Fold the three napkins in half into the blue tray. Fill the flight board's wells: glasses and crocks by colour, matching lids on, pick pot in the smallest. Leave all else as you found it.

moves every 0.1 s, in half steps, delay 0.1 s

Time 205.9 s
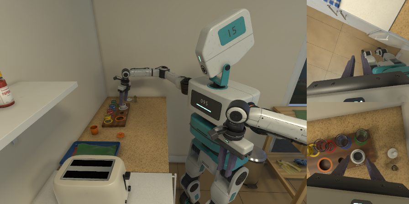C527 R434665575481598508537500593066e522604577 L567639367500600500451500587024e632581332

R497464454501494504500
R492480438503490504503
R491490431503488504500
R489494431501486506500
R489494431501486506500
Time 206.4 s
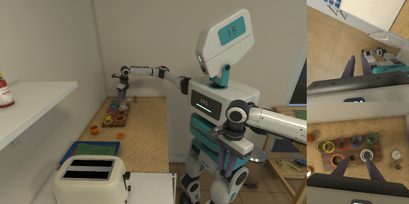C527 R433657560476597508529500596068e520604577 L567639367500600500451500587024e632581332

R489496431501488504500
R486498429501488504500
R484500430499488506500
R483500432499488506500
R483500432501488504500
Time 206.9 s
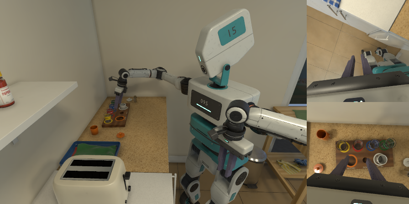C527 R429656541470595505517500598069e514605573 L567639367500600500451500587024e632581332

R482502430501488504500
R480502430499490506500
R479500433499490506500
R475500436501490504500
R469502437500490502500e461502465
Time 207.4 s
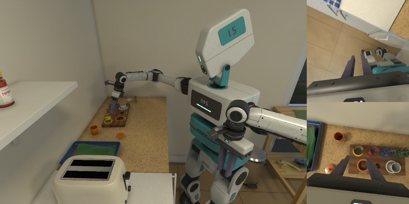C527 R424657522466594502507500600069e506607567 L567639367500600500451500587024e632581332

R465502437499490504500
R460502441499490504500
R457506447500492502500
R452508450500494502500
R448512453498494502500
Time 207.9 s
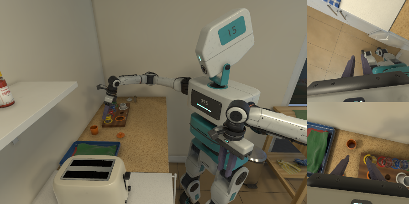C527 R413658506464593500498500600069e494608555 L567639367500600500451500587024e632580332

R445518460498494502500
R448524465500496502500
R457540476e480508459
R465554488e491510475
R473560497
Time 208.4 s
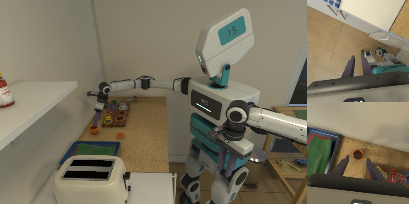C527 R399666496463593498495500600069e486611541 L567639367500600500451500587024e632580332

R477562498
R482550500
R488534500
R494516501500500502500
hold
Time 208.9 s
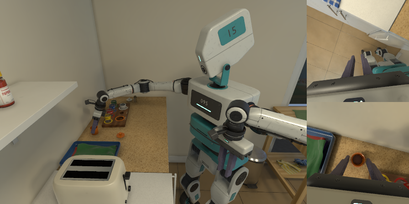C527 R394679496463593498495500600069e484615536 L567639367500600500451500587024e632581332

hold
hold
R500500500500500500496
hold
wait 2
R500500498500500500496
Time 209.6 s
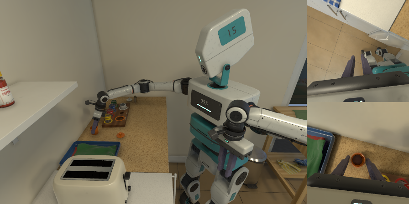C527 R394679496463593498495500600065e484616536 L567639367500600500451500587024e632581332

hold
R500498500500500500496
hold
R500500500500500500496
hold
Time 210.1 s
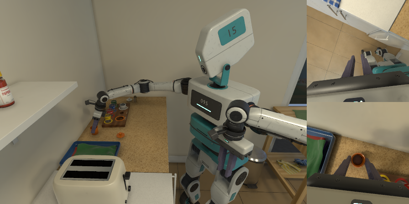C527 R394679496463593498495500600057e484616536 L567639367500600500451500587024e632581332

R500502500500500500496
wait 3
R502484500
R504466499
R516454499
R535454499500502500500
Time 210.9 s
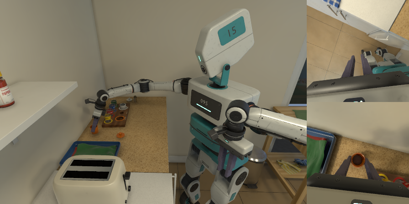C527 R395675496463593498495500600053e484614536 L567639367500600500451500587024e632581332

R549462503500504500500
R558474503
R560484507500504498500
R563490512500506498500
R563494520500506498500
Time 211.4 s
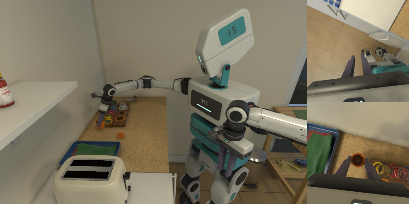C527 R408666496462592499498500600053e489612547 L567639367500600500451500587024e632581332

R559496529500506498500
R556498534500506498500
R552498539500506500500
R546498546500508500500
R539500552500508498500
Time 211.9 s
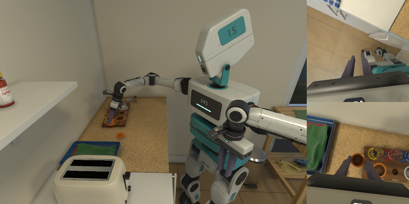C527 R424665505462592502503500600053e499610560 L567639367500600500451500587024e632581332

R531502555500508498500
R524502561500508500500
R517504564500506500500
R510506563500506498500
R502512563
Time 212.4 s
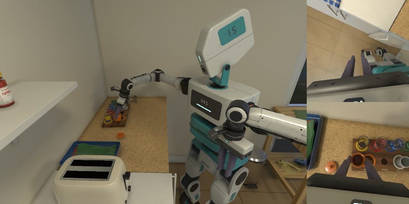C527 R432666521462592504511500599053e510607571 L567639367500600500451500587024e632581332

R497516560500504500500
R498520541
R500522520
R501514506
hold
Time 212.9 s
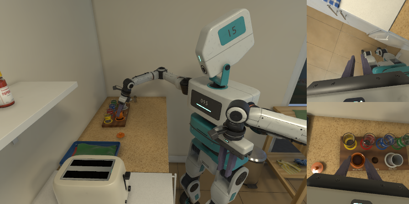C527 R432670533463593505514501599053e517604575 L567639367500600500451500587024e632581332

hold
hold
R500500500
R498502500
R498506500
R498510498
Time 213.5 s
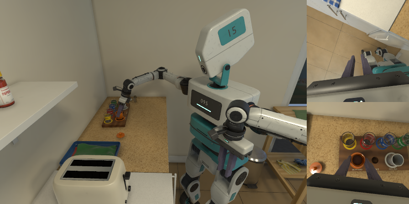C527 R432671533463593505514500599053e517604575 L567639367500600500451500587024e632581332

R500512498
R500510500
R500510500
R500512500
R500500500
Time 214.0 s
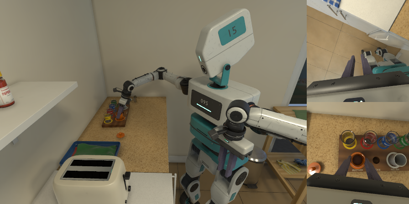C527 R432674533463593505514500599053e517605575 L567639367500600500451500587024e632581332

R498500500
R498500500
hold
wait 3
R498504500
R498508500
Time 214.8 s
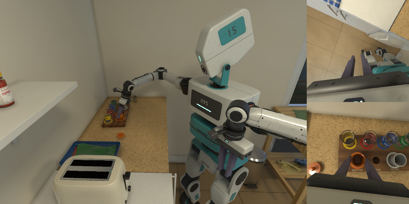C527 R432674533463593505514500599053e517605575 L567639367500600500451500587024e632581332

R498512502
R498516502
R498502500
hold
R496496499500500502506
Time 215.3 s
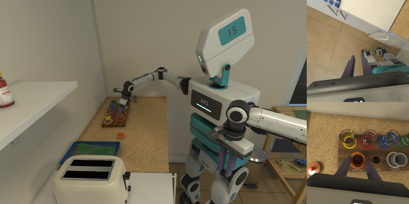C527 R432675533463593505514500599052e517605575 L567639367500600500451500587024e632581332

hold
hold
R498500500
hold
R500502500500500500500
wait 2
R500504500
hold
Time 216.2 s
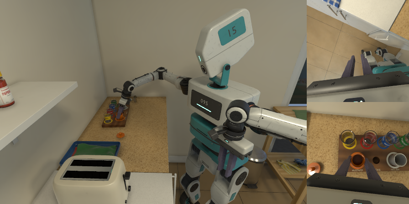C527 R432674533463593505514500599052e517605575 L567639367500600500451500587024e632581332

hold
hold
R500504500
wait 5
R500502500
R500500500
R500498500500500498500
R500496500499500496500
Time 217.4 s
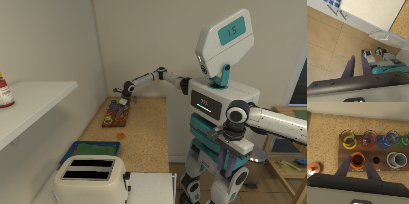C527 R432675533463593505514500599052e517605575 L567639367500600500451500587024e632581332

R500496500499500496500
R500498500499500494500
R502498500499500494500
R502498500499500494500
R500500500499500494500
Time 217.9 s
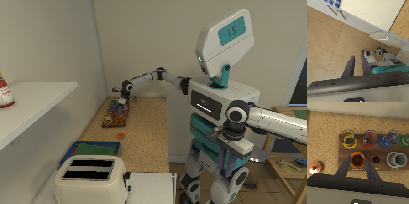C527 R432674533467594504514501599052e516605574 L567639367500600500451500587024e632581332

hold
R500500500
hold
hold
hold
R500502500
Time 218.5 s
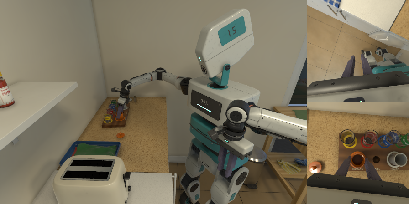C527 R432674533469595504514501599052e515605574 L567639367500600500451500587024e632581332

R500506500
R500508500
R500508502
R500508502
R500508500
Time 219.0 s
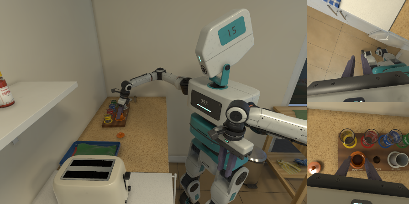C527 R432676533469595504514501599052e515606574 L567639367500600500451500587024e632581332

R500508500
R500508500
R500508500
R500508500500500498500
R500500500
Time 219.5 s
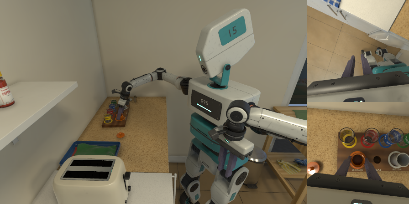C527 R432677533468595504514501599052e515606574 L567639367500600500451500587024e632581332

hold
hold
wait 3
R500502500500500500514
hold
hold
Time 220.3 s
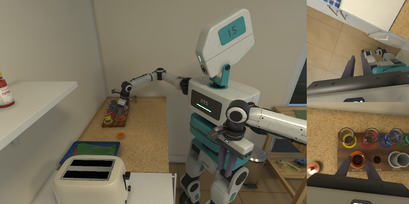C527 R432677533469595504514501599052e515606574 L567639367500600500451500587024e632581332

hold
hold
hold
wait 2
R504482499
R510464498
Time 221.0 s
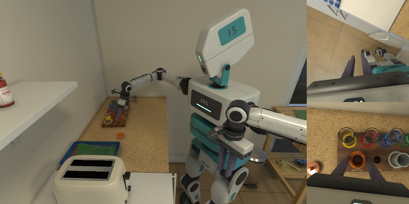C527 R433677533470595504514501599066e515606574 L567639367500600500451500587024e632581332

R514448499
R515442495500500500496
R516454477499498496500
R514472455501496494500
R511488441500496492500
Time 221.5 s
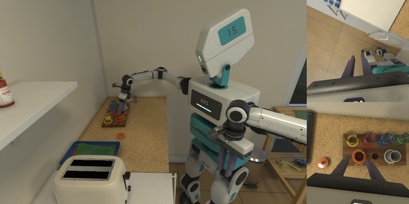C527 R436664530471596503513501599066e516604574 L567639367500600500451500587024e632581332

R511496433500496490500
R511498433498494490496
R511500433498494490500
R511502433500496490496
R511504433500498490500
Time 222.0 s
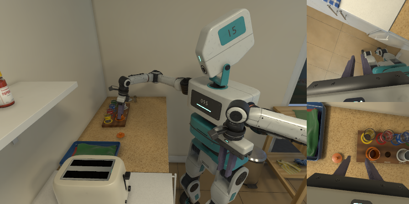C527 R440663511479598501508500600054e505608566 L567639367500600500451500587024e632581332

R511506433500498488496
R509510433498498488500e460508453
R507514433498496488496e465506454
R508520435500498490500
R507530444500498490496
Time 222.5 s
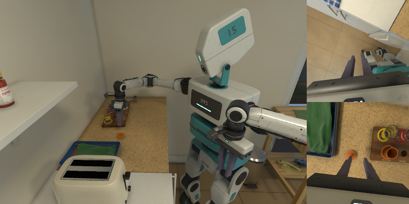C527 R442665493490600500506500600046e493612553 L567639367500600500451500587024e632580332

R504542456498498492500
R499554476499498496496
R498560492
R498552500498500500496
R498536502
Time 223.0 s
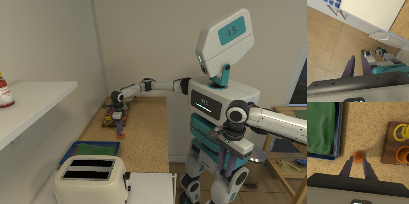C527 R443679485495600501504500600034e489617545 L567639367500600500451500587024e632580332

R498516502
R500504500
hold
R500500500
R500500500500500500494
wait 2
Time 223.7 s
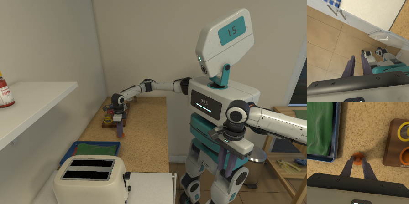C527 R442682485495600500505501600034e490618546 L567639367500600500451500587024e632580332

hold
R500500500500500500494
hold
R500500500500500500494
hold
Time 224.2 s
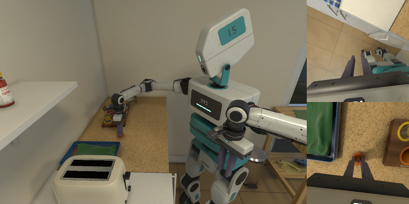C527 R442682485495600500505500600017e490618546 L567639367500600500451500587024e632580332

R500500500500500500494
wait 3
R500482500
R500464500
R498448502
R500440508
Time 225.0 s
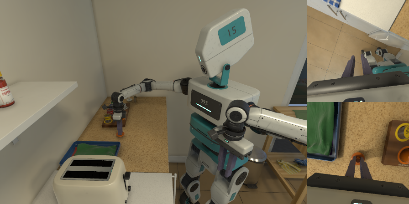C527 R442678485495600500504501600016e489617546 L567639367500600500451500587024e632580332

R498440519
R494448534
R491462549
R491476557
R489486561
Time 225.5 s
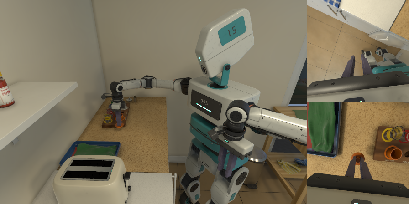C527 R441664492495600500504501600016e491613549 L567639367500600500451500587024e632580332

R488490563
R488494563
R488496563
R488496563502500502500
R486496564
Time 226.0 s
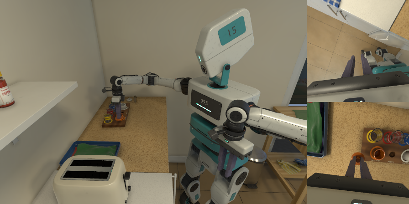C527 R438661510495600499504501600016e497611558 L567639367500600500451500587024e632580332

R486500564
R488502563
R488508563
R487514560
R490520541
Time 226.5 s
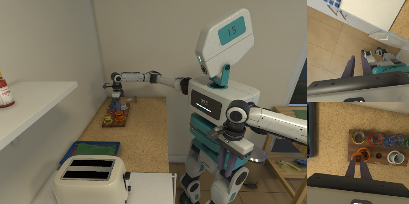C527 R435662527495600500504500600016e502609564 L567639367500600500451500587024e632580332

R496522521
R500514508
hold
R500500498
hold
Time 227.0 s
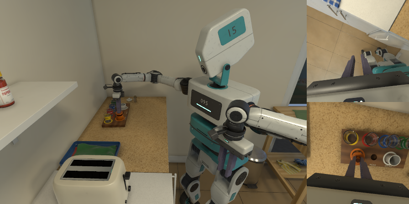C527 R433666533495600500504500600016e504609565 L567639367500600500451500587024e632580332

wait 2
R500502500
R500506500
R500510500
R500510500
R502510500
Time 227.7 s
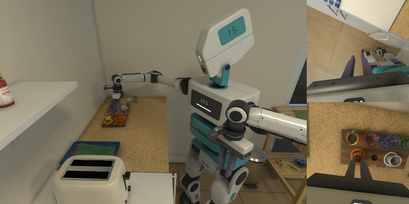C527 R433667533495600500504500600016e504609565 L567639367500600500451500587024e632580332

R502510500
R500510500
R500510500
R500508500
hold
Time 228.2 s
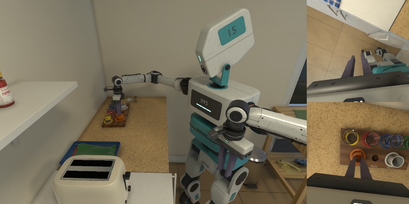C527 R433670533495600500504500600016e504610566 L567639367500600500451500587024e632580332

hold
R500504500
R500506500
R500508500
R500510500
hold
R500510500500500498500
R500512500
hold
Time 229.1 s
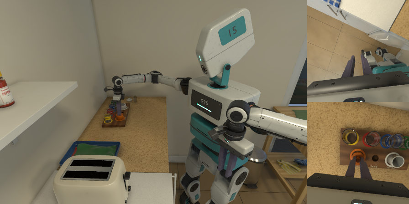C527 R433670533494600500505500600016e504610566 L567639367500600500451500587024e632580332

hold
hold
R498502500500500500500
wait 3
R500500500
hold
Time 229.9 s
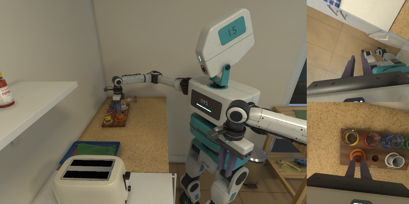C527 R433670533494600500505500600016e504610566 L567639367500600500451500587024e632580332

hold
hold
hold
R500500500500500500516
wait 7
R502488500
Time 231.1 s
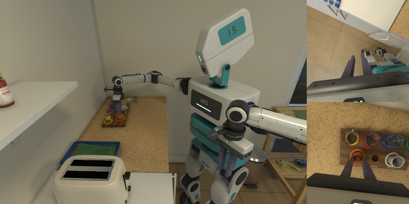C527 R433670533494600500505500600032e504610566 L567639367500600500451500587024e632580332

R504472499
R506452501
R505442507500502500500
R508456531500508502500
R513478557501514504500
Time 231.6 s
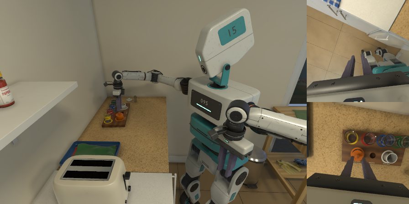C527 R434659535494600500506500600032e505608566 L567639367500600500451500587024e632580332

R513490569501518504500
R512494571501518504500
R512498571501518504500
R512498571501518506500
R512498571503518506500
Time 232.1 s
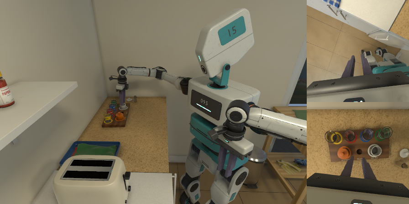C527 R438657554490599502523500597032e514604573 L567639367500600500451500587024e632580332

R511498569503518506500
R511500569501518506500
R514500571501518506500
R514500571503520506500
R514502571503520506500
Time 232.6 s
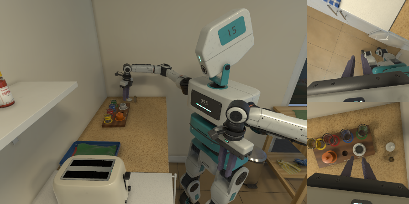C527 R442657573485599506539500592032e525600579 L567639367500600500451500587024e632580332

R514502571503518506500e529496511
R514502571505518505500
R514502571505520505500
R514504571503520506500
R510506571503518507500
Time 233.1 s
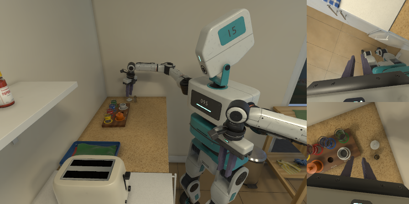C527 R445657593482597513556500583032e532598581 L567639367500600500451500587024e632581332

R504508573505516505500
R498510572505514503500
R493516569503514504500
R488524563503512504500
R484536556502508502500
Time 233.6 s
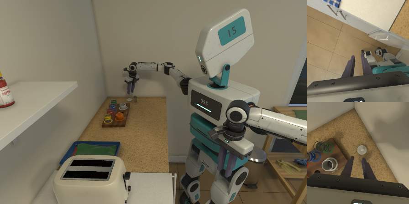C527 R446661612480596518567501574032e533598581 L567639367500600500451500587024e632581332

R483550540502504502500
R487560525
R487566517
R488564512
R489552508
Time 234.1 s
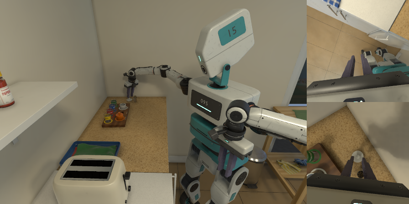C527 R442676621479596519569500572032e525602579 L567639367500600500451500587024e632581332

R493534507
R497516505
hold
R498508500
hold
R498506500500500500495
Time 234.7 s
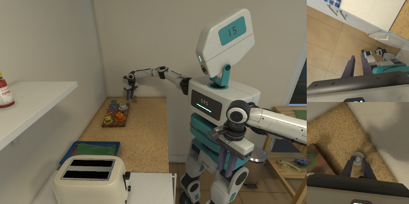C527 R441682622479596520569500572032e521604577 L567639367500600500451500587024e632581332

R498504500
R498500500
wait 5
R500500500500500500494
hold
hold
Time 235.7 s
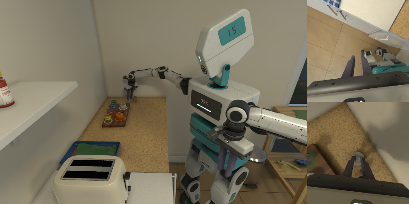C527 R440682622479596520569500572027e521604577 L567639367500600500451500587024e632581332

hold
R500500500500500500494
hold
R500500500500500500494
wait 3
R498484500
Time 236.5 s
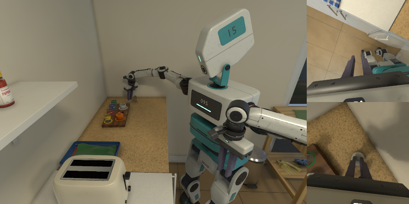C527 R440682622479596520569500572016e521604577 L567639367500600500451500587024e632581332

R498466500
R498450498
R495442495
R493442483500496500500
R490448469500494500500
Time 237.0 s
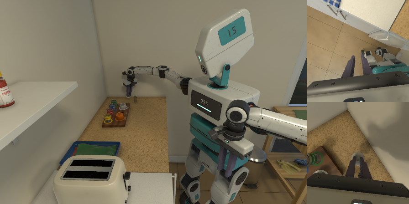C527 R439670621479596519569500572016e522603577 L567639367500600500451500587024e632581332

R490458457500492500500
R490470449500490500500
R491482443500490500500
R490490437500488500500
R490494437500488500500
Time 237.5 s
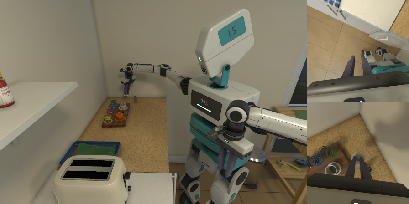C527 R436661608477596518562500578016e524601579 L567639367500600500451500587024e632581332

R492496436500488500500
R494498436498488498500
R494498436498490498500
R492500436500490500500
R494504436500490500500
